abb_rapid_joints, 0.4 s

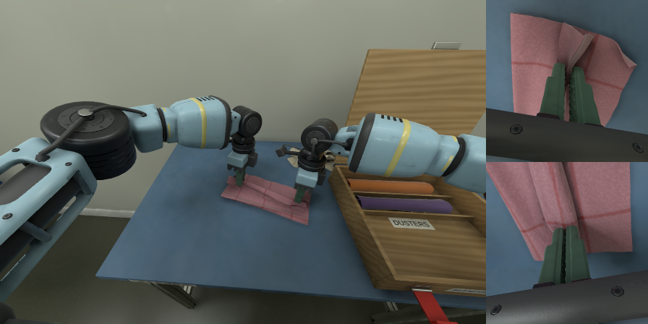R joints 123 30 -101 90 -77 84 -13, 519 -138 33, -16 4 -99, 93 -32 -16, 2. L joints 126 6 -110 61 111 -85 -57, 573 47 33, -16 6 -98, 93 -31 -17, 7. Torso joints 381. Base. Head 5 42. Camera 207 7 450, 74 6 -67, 9 -100 0
T_ROB_R: MoveAbsJ [122.7,30.0,-101.0,89.9,-77.5,83.6,-13.2], vmax, fine, tool0;
T_ROB_R: g_MoveTo 1.5;
T_ROB_L: MoveAbsJ [125.6,5.8,-109.6,61.3,110.8,-85.3,-56.7], vmax, fine, tool0;
T_ROB_L: g_MoveTo 6.9;
Set_torso [380.5];
Set_base [0.0,0.0,0.0];
Set_head [4.9,41.9];

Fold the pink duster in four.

T_ROB_R: MoveAbsJ [121.7,29.8,-101.4,89.3,-78.1,82.9,-13.6], vmax, fine, tool0;
T_ROB_R: g_MoveTo 0.0;
T_ROB_L: MoveAbsJ [124.5,5.3,-109.6,60.2,110.2,-84.9,-57.3], vmax, fine, tool0;
T_ROB_L: g_MoveTo 4.0;
Set_base [0.0,0.1,0.0];
Set_head [4.8,41.9];
